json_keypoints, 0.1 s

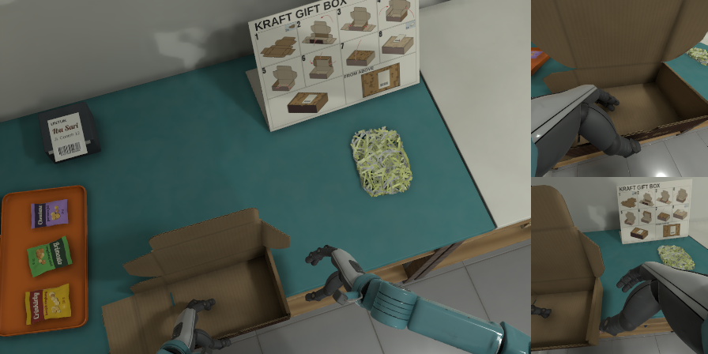R 409 -187 136, 10 66 -75, 90 -38 -22, 67, tips 15 6 125, 21 88 126, 4 88 125. L 389 29 38, -12 -64 -76, -97 -10 23, 83, tips 18 -7 124, 21 -106 124, 3 -104 126. Base. Camera 185 -13 1338, 36 -12 -93, -30 -95 0
{"right": {"points": [397.9, -265.8, 225.1, 370.1, -170.2, 145.0, 448.8, -203.2, 126.1], "thumb": [15.1, 5.8, 124.8], "index": [21.0, 87.9, 125.7], "middle": [4.5, 88.5, 125.0]}, "left": {"points": [402.7, 105.8, 129.2, 338.7, 24.1, 49.8, 438.5, 34.2, 25.9], "thumb": [18.0, -6.8, 124.2], "index": [21.0, -105.9, 124.1], "middle": [2.6, -103.8, 125.8]}, "base": [0.0, 0.0, 0.000]}

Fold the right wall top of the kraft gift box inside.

{"right": {"points": [384.9, -245.4, 219.6, 350.5, -162.1, 129.0, 436.1, -179.4, 122.9], "thumb": [15.3, 5.4, 124.8], "index": [21.0, 88.2, 125.7], "middle": [4.4, 88.8, 125.0]}, "left": {"points": [403.8, 104.9, 121.9, 336.4, 23.4, 44.7, 437.2, 33.2, 17.6], "thumb": [17.9, -7.4, 124.4], "index": [20.9, -106.1, 124.4], "middle": [-0.4, -107.9, 125.8]}, "base": [0.1, 0.1, 0.000]}
